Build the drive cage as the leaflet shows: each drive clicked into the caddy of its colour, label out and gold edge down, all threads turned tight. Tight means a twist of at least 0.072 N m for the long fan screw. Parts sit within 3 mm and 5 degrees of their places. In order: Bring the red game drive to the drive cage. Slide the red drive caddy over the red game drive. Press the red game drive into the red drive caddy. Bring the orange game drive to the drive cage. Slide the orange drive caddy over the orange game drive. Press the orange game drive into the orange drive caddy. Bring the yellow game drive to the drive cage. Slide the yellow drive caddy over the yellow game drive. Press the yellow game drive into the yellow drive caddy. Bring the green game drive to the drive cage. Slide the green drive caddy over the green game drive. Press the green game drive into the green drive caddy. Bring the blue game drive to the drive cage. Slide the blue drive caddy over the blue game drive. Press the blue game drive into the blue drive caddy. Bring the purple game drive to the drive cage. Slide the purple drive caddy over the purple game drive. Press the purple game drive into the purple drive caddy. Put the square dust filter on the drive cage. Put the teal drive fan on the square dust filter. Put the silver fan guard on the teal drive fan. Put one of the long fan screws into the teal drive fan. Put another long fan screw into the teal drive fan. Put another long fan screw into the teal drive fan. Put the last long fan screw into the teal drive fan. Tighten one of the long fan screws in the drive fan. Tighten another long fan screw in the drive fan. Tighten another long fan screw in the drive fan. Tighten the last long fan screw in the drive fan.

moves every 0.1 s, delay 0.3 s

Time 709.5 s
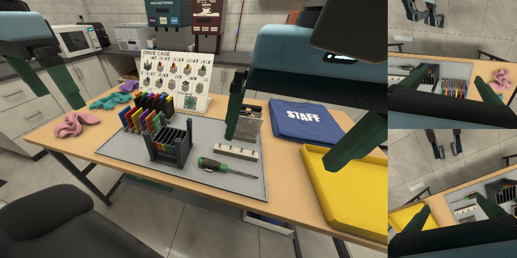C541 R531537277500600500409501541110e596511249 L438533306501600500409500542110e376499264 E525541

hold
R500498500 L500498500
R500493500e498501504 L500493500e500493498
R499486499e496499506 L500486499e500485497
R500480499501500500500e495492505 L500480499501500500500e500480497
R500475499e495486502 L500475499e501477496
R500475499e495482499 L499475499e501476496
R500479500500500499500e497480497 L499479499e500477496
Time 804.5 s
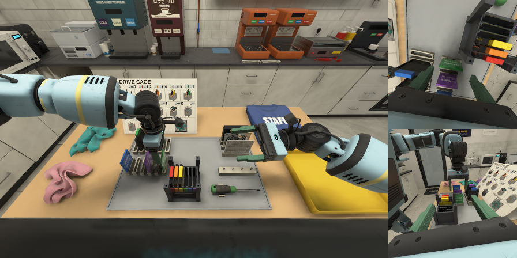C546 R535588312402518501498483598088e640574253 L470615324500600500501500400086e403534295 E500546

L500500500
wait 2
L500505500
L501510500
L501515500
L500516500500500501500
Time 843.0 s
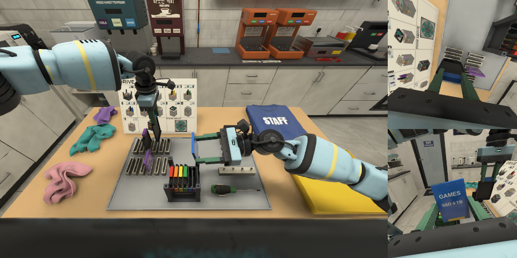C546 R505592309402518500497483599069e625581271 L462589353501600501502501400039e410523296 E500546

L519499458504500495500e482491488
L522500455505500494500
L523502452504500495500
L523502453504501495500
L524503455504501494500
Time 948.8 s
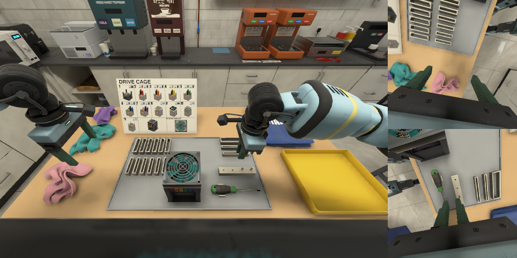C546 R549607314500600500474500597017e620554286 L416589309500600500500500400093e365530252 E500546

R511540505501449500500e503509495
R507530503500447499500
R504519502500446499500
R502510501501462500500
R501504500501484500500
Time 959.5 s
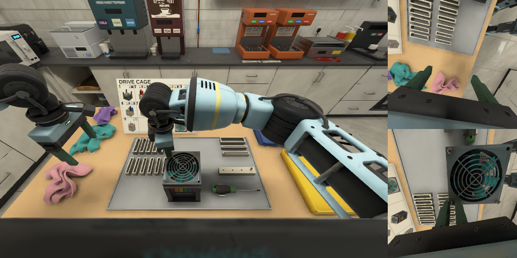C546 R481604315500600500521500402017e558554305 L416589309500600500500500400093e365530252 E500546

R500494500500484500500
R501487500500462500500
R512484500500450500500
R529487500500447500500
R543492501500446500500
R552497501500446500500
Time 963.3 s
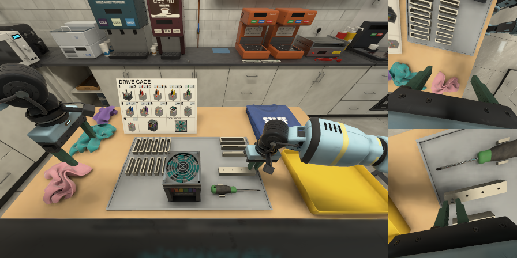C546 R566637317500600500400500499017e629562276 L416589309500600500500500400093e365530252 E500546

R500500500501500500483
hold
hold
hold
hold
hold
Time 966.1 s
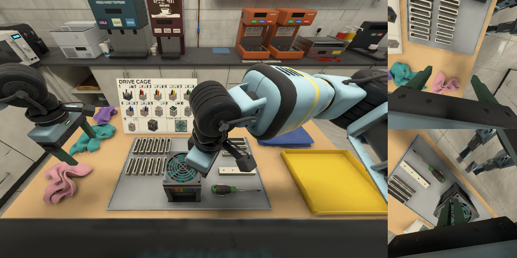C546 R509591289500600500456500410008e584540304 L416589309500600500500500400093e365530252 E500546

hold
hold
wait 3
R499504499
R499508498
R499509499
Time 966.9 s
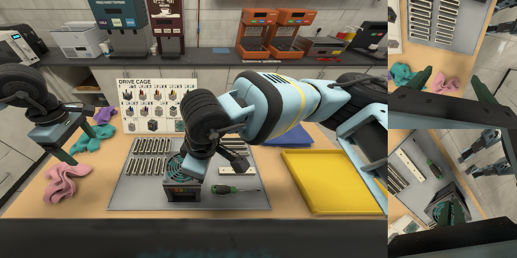C546 R508593289500600500466500406008e583541304 L416589309500600500500500400093e365530252 E500546

R499507500
R500504500
hold
hold
hold
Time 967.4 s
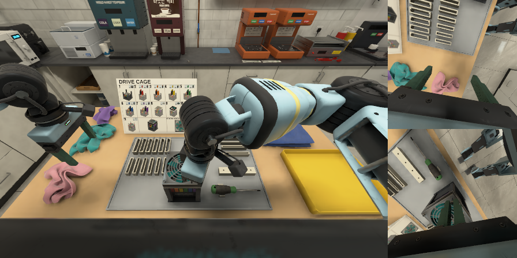C546 R507597289500600500466500406008e583544304 L416589309500600500500500400093e365530252 E500546

R500501500500497500500
R500503500500494500500
R500506501500490500500
R500508501500487500500
R500509500500486500500e501502499
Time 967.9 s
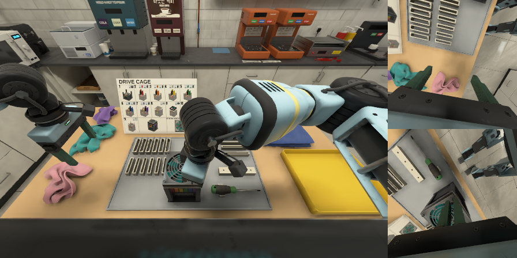C546 R507598289500600500472500404008e583544304 L416589309500600500500500400093e365530252 E500546

R500508500500487500500
R500506500500491500500
R500506500500495500500
R500505500500497500500
R500506500
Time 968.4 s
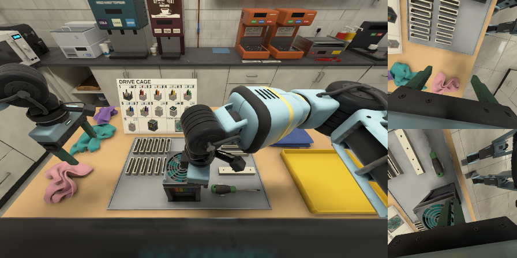C546 R507603289500600500494500400008e583546305 L416589310500600500500500400093e365530252 E500546

R500504500
hold
hold
R500503500500525500500
R500503500500549500500
R500503500500557500500
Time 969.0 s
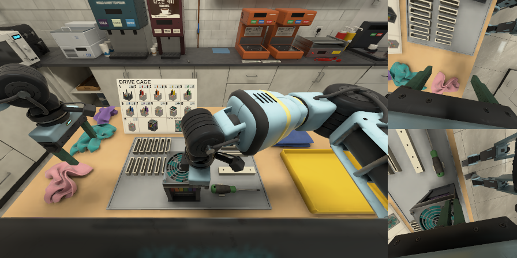C546 R507604289500600500496500400008e583547305 L416589310500600500500500400093e365530252 E500546

R500503500500558500500
R500503500500559500500
R500503500500559501500
R500503500500558501500e500501500
R500503500500558500500
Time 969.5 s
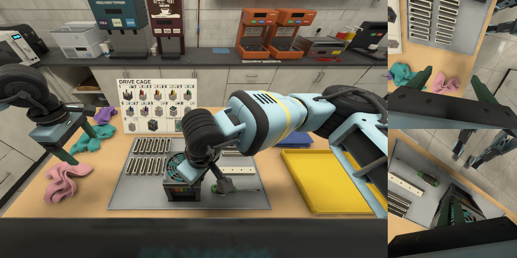C546 R507604289500600500418500442008e583548305 L416589310500600500500500400093e365530252 E500546

R499503500499558500500
R499503500499558500500
R499503500500559501500
R499503500500559500500
R499503500500559500500
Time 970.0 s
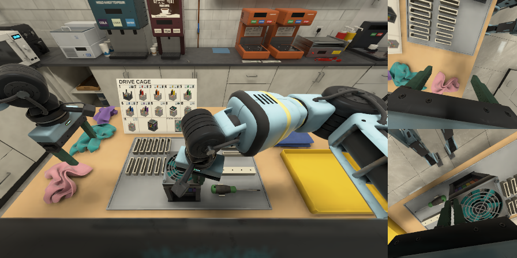C546 R507604289500600500411501546008e583549305 L416589309500600500500500400093e365530252 E500546

R499503500500558500500
R499503500500558501500e501501500
R499503500500559501500
R499503500500558500500
R499503500500558500500
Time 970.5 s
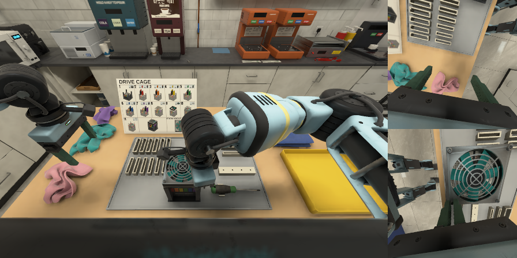C546 R507604289500600500513500599008e583550305 L416589309500600500500500400093e365530252 E500546

R499503500500559500500
R499503500500559500500
R499503500500558501500
R499503500500558501500
R500503500500558500500
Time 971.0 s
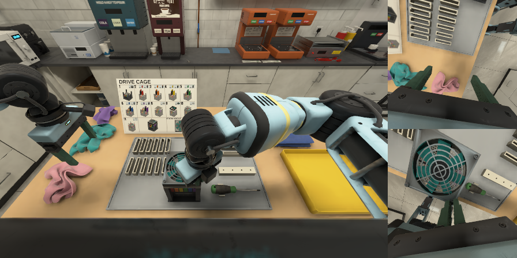C546 R507604289500600500594500533008e583551305 L416589309500600500500500400093e365530252 E500546

R500503500499559500500e500502500
R500503500499559500500
R500503500500555500500
R500503500500534500500
R500503500500508500510
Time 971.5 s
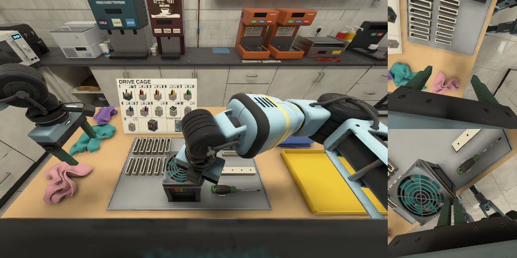C546 R508604289500600500579500439008e583552304 L416589309500600500500500400093e365530252 E500546

R500502500500478500507
R499501500500454500500
R500500500500445500500
R500500500500443500500
R500500500500442500500
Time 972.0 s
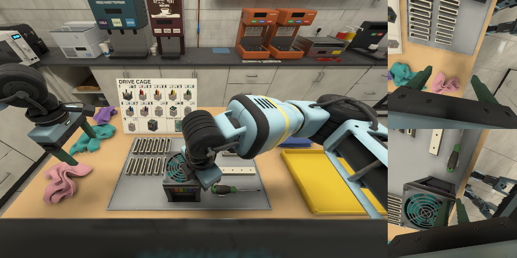C546 R507604289500600500569500428015e583553304 L416589309500600500500500400093e365530252 E500546

R500500500500442500500e500494500
R500500500500442500500
R500500501500443500500
R500500500500443500500
R500500500500442500500
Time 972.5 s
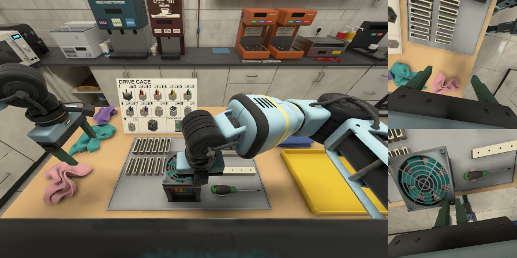C546 R507604289500600500596500529015e583551304 L416589309500600500500500400093e365530252 E500546

R500500500500442500500
R500500500500443500500e500495500
R500500500500443500500
R500500500500442500500
R500500500500442500500
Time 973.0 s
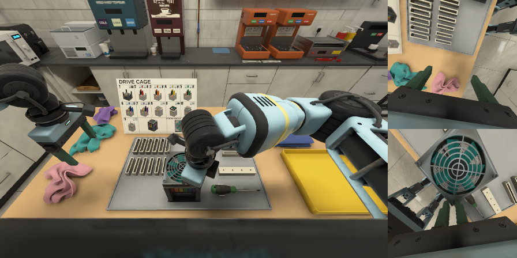C546 R507604289500600500507500600015e583550304 L416589309500600500500500400093e365530252 E500546

R500500500500443500500
R500500500500443500500
R500500500500442500500e501496500
R500500500500442500500
R500500500500443500500
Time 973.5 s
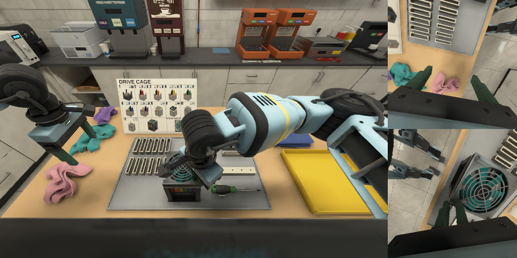C546 R507604289500600500420500560015e583550304 L416589309500600500500500400093e365530252 E500546

R500500500500443500500
R500500500500442500500
R500500500500442500500
R500500500500443500500e499495500
R500500500500443500500
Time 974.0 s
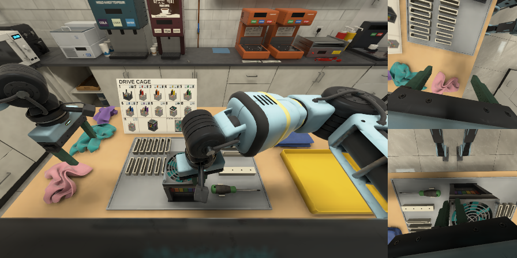C546 R507604289500600500410500456015e583549304 L416589309500600500500500400093e365530252 E500546

R500500500501446500500
R500500500501467500500
R500500500500489500500
hold
hold
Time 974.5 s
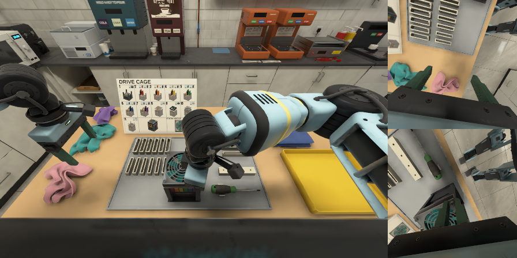C546 R507604289500600500491500400015e583547304 L416589309500600500500500400093e365530252 E500546

R500500500500524500485
R500500500500549500500
R500500500500557500500
R500500500500557500500
R500500500499558500500
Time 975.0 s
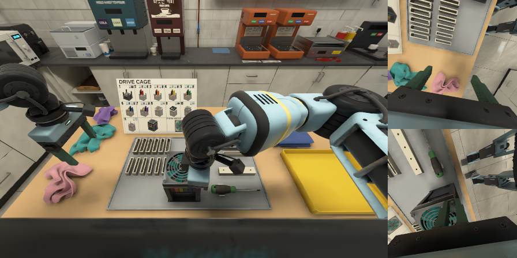C546 R507604289500600500470500405009e583548304 L416589309500600500500500400093e365530252 E500546

R500500500499558500500e500499500
R500500500500557500500
R500500500500557500500
R500500500500557500500
R499500500500557500500
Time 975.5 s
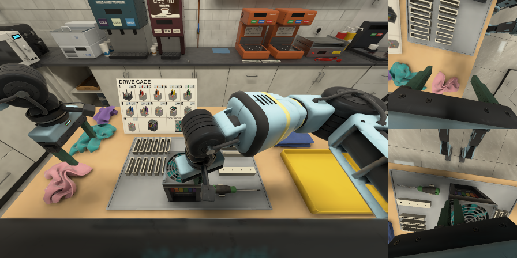C546 R507604289500600500401500484008e583548304 L416589309500600500500500400093e365530252 E500546

R499500500500558501500
R499500500500558501500
R499500500500557500500
R499500500500557500500
R499500500500558500500e500499500
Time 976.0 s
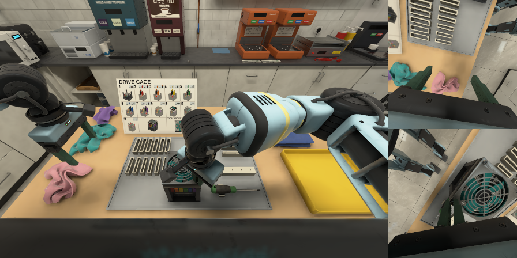C546 R507604289500600500441500580008e583550304 L416589309500600500500500400093e365530252 E500546

R499500500500558501500
R499500500500558500500
R499500501500557500500
R499500501500557500500
R499500501501558500500
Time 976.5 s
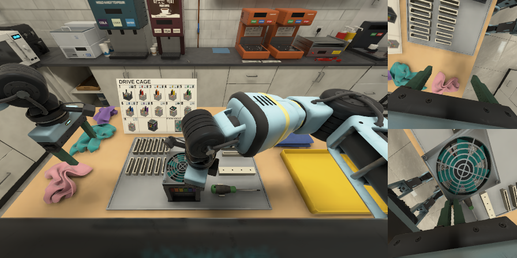C546 R508604289500600500545500589008e583551305 L416589309500600500500500400093e365530252 E500546

R499500501501558500500
R499500501500557500500
R499500501500557501500
R500500501500558500500e501500500
R500500501500558500500
